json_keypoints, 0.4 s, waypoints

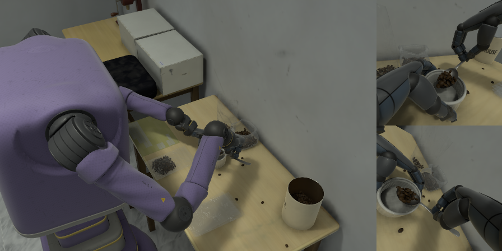R 557 -190 86, 5 -13 -99, 92 39 0, 0, tips 18 37 103, 26 43 104, 7 43 104. L 527 -106 29, -8 -73 -68, -99 11 0, 82, tips 17 9 104, 26 -88 107, 7 -88 107. Camera 36 -916 1020, 32 67 -67, 89 -46 -3
{"right": {"points": [550.5, -173.4, 205.0, 547.7, -193.5, 86.3, 566.1, -185.6, 86.3], "thumb": [17.6, 36.7, 103.1], "index": [26.3, 43.1, 104.3], "middle": [7.2, 43.1, 104.3]}, "left": {"points": [536.4, -18.6, 110.5, 476.1, -100.2, 28.7, 577.1, -111.7, 28.8], "thumb": [17.2, 8.8, 104.4], "index": [26.3, -88.4, 107.0], "middle": [7.2, -88.4, 107.0]}}

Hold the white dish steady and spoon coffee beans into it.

{"right": {"points": [535.9, -133.2, 211.1, 543.7, -182.7, 101.6, 562.1, -174.9, 101.2], "thumb": [20.6, 59.6, 90.1], "index": [26.3, 27.3, 94.1], "middle": [7.2, 36.2, 100.5]}, "left": {"points": [536.2, -19.3, 108.7, 482.8, -101.0, 26.6, 568.6, -110.9, 26.0], "thumb": [16.7, -6.1, 106.3], "index": [26.3, -56.4, 105.0], "middle": [7.2, -66.7, 107.8]}}
